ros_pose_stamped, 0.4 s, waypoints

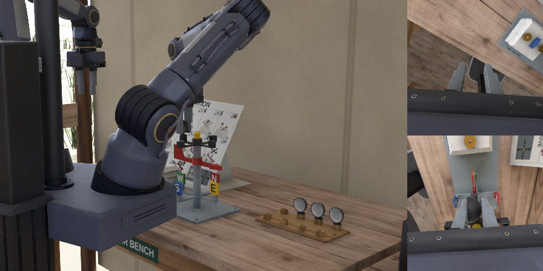R 427 -45 227, 0 0 -100, 97 -26 0, 20. L 403 299 315, -1 0 -100, 21 -98 0, 31. Base. Camera -960 -997 533, 83 53 -19, 54 -84 0
right_pose: {position: {x: 0.4272, y: -0.0449, z: 0.2269}, orientation: {x: 0.793, y: 0.610, z: 0.000, w: 0.000}}
right_gripper: {position: 0.0196}
left_pose: {position: {x: 0.4025, y: 0.2992, z: 0.3155}, orientation: {x: -0.995, y: -0.103, z: 0.003, w: 0.000}}
left_gripper: {position: 0.0305}
base: {forward: 0.0000, left: 0.0000, turn_left: 0.000}

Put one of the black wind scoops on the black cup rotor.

right_pose: {position: {x: 0.4270, y: -0.0444, z: 0.2265}, orientation: {x: 0.791, y: 0.611, z: -0.001, w: 0.000}}
right_gripper: {position: 0.0376}
left_pose: {position: {x: 0.4026, y: 0.2991, z: 0.3155}, orientation: {x: -0.995, y: -0.103, z: 0.003, w: 0.001}}
base: {forward: 0.0001, left: 0.0002, turn_left: 0.000}
